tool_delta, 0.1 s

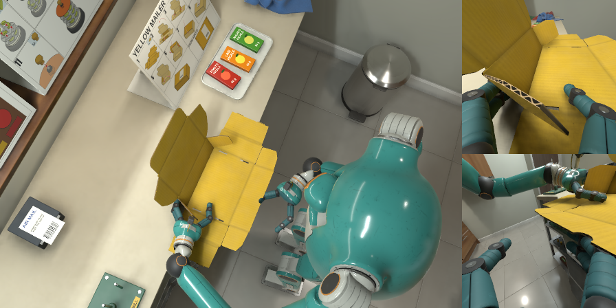R 255 1566 332, -68 16 -72, -69 21 69, 90, tips 0 -54 145, 12 53 146, -12 53 147. L 14 1549 377, 20 36 91, 96 12 -26, 80, tips 0 49 146, 12 -48 147, -12 -47 146. Base. Camera 2390, 8 94 33, 100 -9 0

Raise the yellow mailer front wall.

R531501498500500500501t500501500i500501500m500500500 L486499505503497505484t500492501i500500499m500500500 B500500500
